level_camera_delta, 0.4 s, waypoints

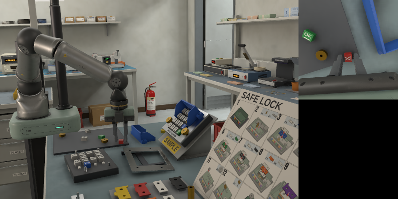R -122 400 1147, 0 100 0, 100 0 4, 26. Base. Camera 428, -1 21 98, 100 3 0

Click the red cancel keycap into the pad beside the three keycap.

R499493499500502500482 B500500500
